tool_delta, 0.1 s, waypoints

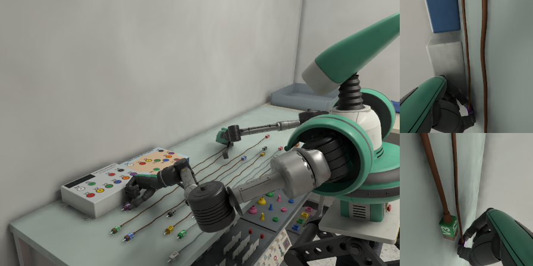R 157 606 1524, 46 57 68, -83 0 56, 2, tips 15 35 125, 15 59 126, 6 44 74, -10 40 66, -21 39 59. L -228 608 962, -62 56 -54, 67 1 -74, 3, tips 15 -33 125, 16 -58 126, 6 -42 72, -10 -40 66, -22 -39 60. Base. Camera 1419, 1 34 94, 100 -2 0

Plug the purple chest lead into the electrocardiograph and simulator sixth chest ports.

R501501501500500500498t501512495i502489495m500500497r500500497l500500497 L501498501498502500497t501490496i502513495m500499497r500500497l501500497 B500499500
